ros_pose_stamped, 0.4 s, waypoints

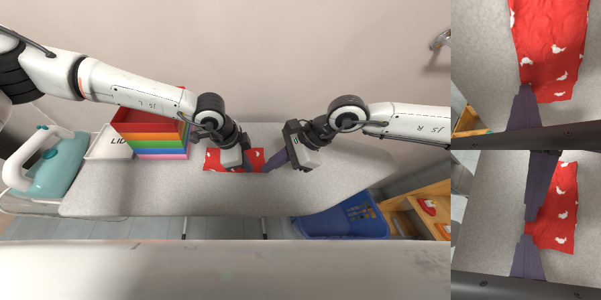R 376 -133 902, 0 42 -91, 100 0 0, 0. L 377 -77 903, 0 -42 -91, 100 0 0, 0. Base. Head 0 55. Camera 142 0 1342, 57 0 -82, 0 -100 0
right_pose: {position: {x: 0.3761, y: -0.1330, z: 0.9017}, orientation: {x: -0.689, y: -0.692, z: -0.153, w: 0.153}}
right_gripper: {position: 0.0000}
left_pose: {position: {x: 0.3775, y: -0.0766, z: 0.9027}, orientation: {x: 0.690, y: 0.691, z: -0.153, w: 0.151}}
left_gripper: {position: 0.0000}
base: {forward: 0.0000, left: 0.0000, turn_left: 0.000}
head: {pan: 0.001, tilt: 0.959}

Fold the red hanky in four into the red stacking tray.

right_pose: {position: {x: 0.3751, y: -0.1320, z: 0.8957}, orientation: {x: -0.690, y: -0.691, z: -0.154, w: 0.153}}
right_gripper: {position: 0.0003}
left_pose: {position: {x: 0.3768, y: -0.0770, z: 0.8998}, orientation: {x: 0.690, y: 0.691, z: -0.152, w: 0.151}}
base: {forward: 0.0002, left: 0.0000, turn_left: 0.000}
head: {pan: -0.001, tilt: 0.958}
